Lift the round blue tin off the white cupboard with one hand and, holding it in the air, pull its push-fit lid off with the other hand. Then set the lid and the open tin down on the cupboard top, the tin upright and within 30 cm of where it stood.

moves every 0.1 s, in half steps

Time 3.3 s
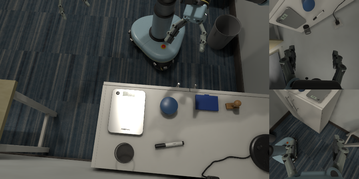C571 R429685412540576448417505444104e457677493 L541647341470550419578464449104e635635390

hold
L502504497503494506500e494532494
L504514493507486516500
L505524487513478526500
L507532483518470533500
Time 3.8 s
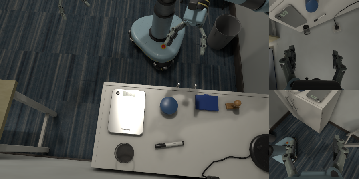C571 R429685412540576448417505444104e457676493 L541650339472552419587478456104e633642388

R501498503 L509536480521464541500
L511542476524458548500
L514544476524452552500
L511548476525450553500
L509548475525448553500
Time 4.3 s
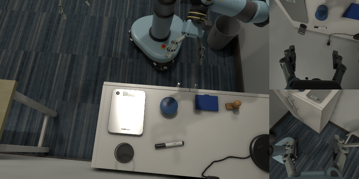C571 R429685412540576448417505444104e457676493 L544661333480559421597524494104e629656387

L509548475525446553500
L510546478526446551500
L508548477525446550500
L506548476523444549500
L504548477524442548500
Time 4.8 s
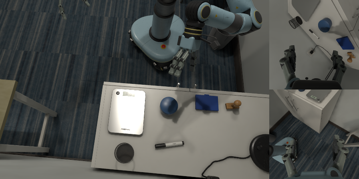C571 R429685412540576448417505444104e457676493 L545674327489568428567559545104e620671387

L503548479524442548500
L503548479525442546500
L503548479523442545500
L498546478523440545500
L496546479524440543500
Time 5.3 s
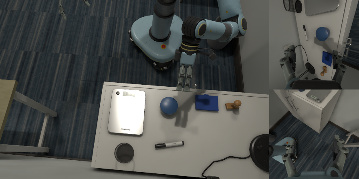C571 R429685412540576448417505444104e457676493 L545686321494579439509561579104e610681387

L496546479525440541500
L496544479523438540500
L496542479523438540500
L493542480524438539500
L491542479524436539500
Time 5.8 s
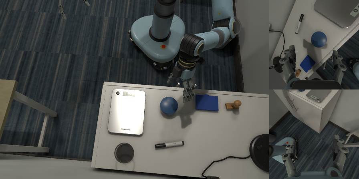C571 R429685412540576448417505444104e457676493 L544698316494589455447536577104e601685387

L490542481524436536500
L490540481522438535500
L490538481521444532500
L491534483518452529500
L490538485513464521500
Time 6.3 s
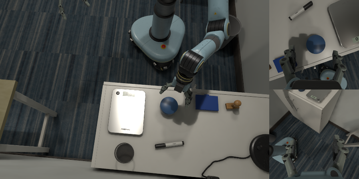C571 R429685412540576448417505444104e457676493 L541708311488594468410504544104e594685386

L493542484507480513500
L495534488502492505500
L498516495
hold
hold
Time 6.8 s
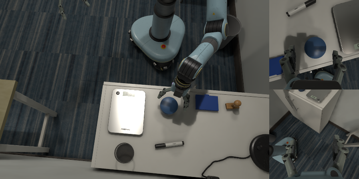C571 R429685412540576448417505444104e457676493 L540713309486594468408500539104e592686387

hold
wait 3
L495516497
L489536491501500498500
L486548488
L488546489
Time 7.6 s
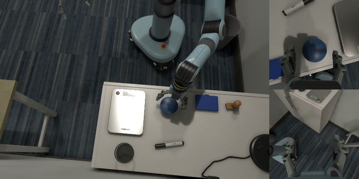C571 R429685412540576448417505444104e457676493 L538719307487594469408500539104e589688387

L494540490
L496534491
L498524492
L497516494
L499508497
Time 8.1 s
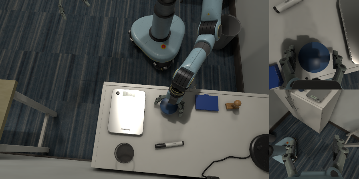C571 R429685412540576448417505444104e457676493 L537727305487594469408500539104e586689388

hold
hold
L499498502500500500460
L499498502500500500460
L499498502500500500460
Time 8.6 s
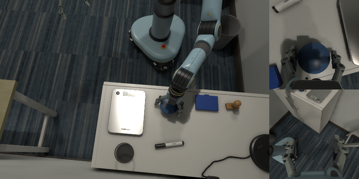C571 R429685412540576448417505444104e457676493 L537728305487594469408500539093e586690388

L500498500500500500460
L500500500500500500490
L500500500500500500490
L502500501500500500490
hold
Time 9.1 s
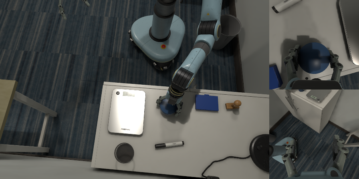C571 R429685412540576448417505444104e457676493 L537728305487594469408500539083e585689388

hold
hold
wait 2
R498508495491502495500 L500482500
R497518489482502492500 L499464502
R492530486471504486500 L494442503
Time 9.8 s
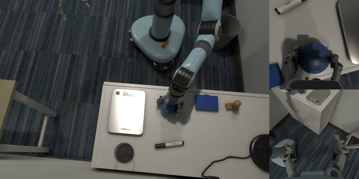C571 R429687411541571444417504445104e457679494 L537725305487594469408500539083e586689388

R493532484466506483500 L484434512500504500500
R492538482459508479500 L461436529500510500500
R493540480454510477500 L434448545501516498500
R496538477449510476500 L410464560504522497500
R502532476451512477500 L397472566504524497500
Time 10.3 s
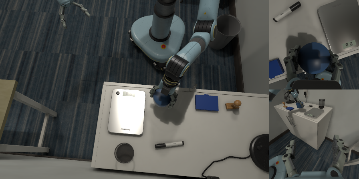C571 R427696406547539421414500449104e458691503 L525711313485594471412501548083e578688388

R511522472457512478500 L394480572503524499500
R519512469462512481500 L395484574504524500500
R524502470469510485500 L396486577504524500500
R522500473477508487500 L396486577504522500500
R513498484486504492500 L395486579504522500500
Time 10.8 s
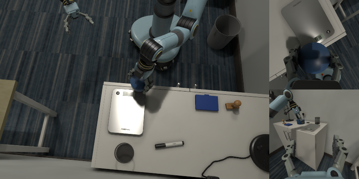C571 R431699399543506410410500457104e464698505 L498707331480595477424500565083e557690395

L396486580504522500500
R502498501 L398486581503522502500
L401486580501524503500
L401484580501524503500
L402484583501522503500
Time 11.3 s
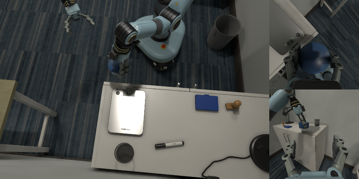C571 R432699398542503409409500458104e465699505 L473704351475596484438497579083e537689406

L402484585500522504500
L404484586498524503500
L408484584498522503500
L414482580496520503500
L425486573495518504500
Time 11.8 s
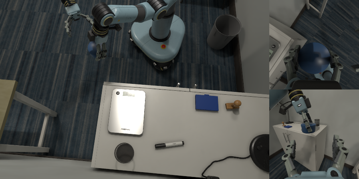C571 R432699398542503409409500458104e465699505 L449700372471595488454497589083e522684420

L436486563495516504500
L448490549496514503500
L460492539497510501500
L477494524
L492496510499502502500
